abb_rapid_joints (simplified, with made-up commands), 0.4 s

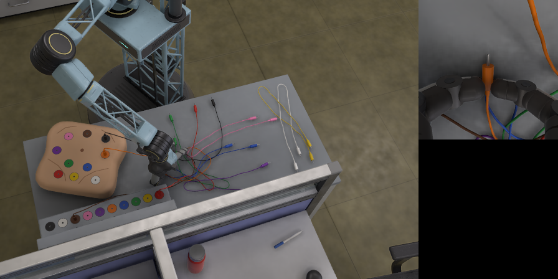R joints -20 71 58 98 -67 57 -89, 395 581 8, -8 -2 -100, -97 -24 8, 5, tips 0 -16 159, 30 124 157, 0 13 161, -30 125 157. Torso joints 544. Base. Camera 952 1186 1811, -39 -28 -88, -67 74 6
MoveAbsJ [-19.8,71.2,58.1,98.4,-67.2,56.7,-89.5], v10, fine, tool0;
g_MoveTo 5.1;
Set_thumb [0.0,-15.7,158.5];
Set_index [30.3,124.4,157.2];
Set_middle [0.0,12.7,160.7];
Set_ring [-30.3,124.8,156.9];
Set_torso [543.8];
Set_base [0.0,0.0,0.0];

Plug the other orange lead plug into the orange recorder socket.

MoveAbsJ [-19.2,71.0,57.9,99.0,-67.3,56.4,-89.7], v20, fine, tool0;
g_MoveTo 0.0;
Set_thumb [0.0,-13.5,156.8];
Set_index [30.3,115.2,164.3];
Set_middle [0.0,8.4,158.7];
Set_ring [-30.3,115.3,165.2];
